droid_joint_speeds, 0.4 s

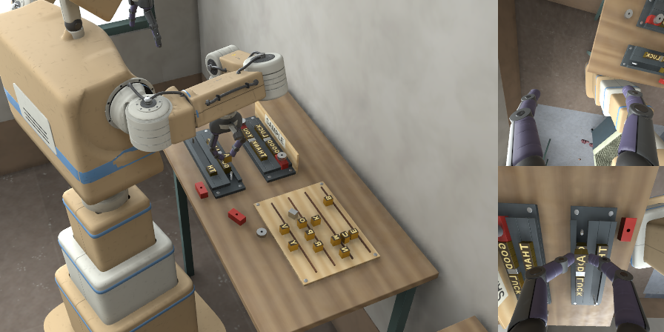R joints 91 8 -109 98 -71 -2 15, 340 -105 72, 0 0 -100, -97 26 0, 17, tips 0 -17 146, 0 17 146. L joints 136 40 -123 118 -74 29 -109, 347 300 276, 0 0 -100, 0 -100 0, 126, tips 0 75 146, 0 -74 147. Torso joints 546. Base. Camera -433 -1168 1239, 46 57 -68, 78 -63 0

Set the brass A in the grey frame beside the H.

[-0.10, -0.38, -0.07, -0.09, 0.06, -0.08, 0.30, 0.99, 0.000, 0.000, 0.000, 0.000, 0.000, 0.000, 0.00, -0.01, 0.00, -0.01, 0.00, 0.01, 0.00, 0.00, 0.000, 0.000, 0.000, 0.000, 0.000, 0.000, -0.001, 0.000, 0.000, 0.000]
